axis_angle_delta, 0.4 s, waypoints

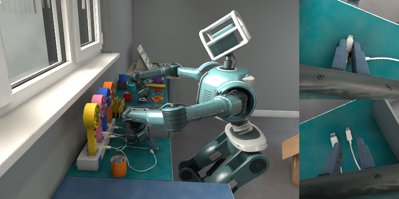R 397 -319 61, -55 12 -83, 20 98 1, 28. L 384 158 16, -57 -5 -82, -10 99 1, 11. Base. Camera 402 1183 631, 1 -94 -34, -100 -2 2

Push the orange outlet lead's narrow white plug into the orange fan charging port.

right position: 0.0 0.0 0.0; gripper: 2.7
left position: 0.9 -0.7 5.0; rotation: 0.47 -0.34 0.82 22.0; gripper: 0.0
base: 0.0 0.0 0.0
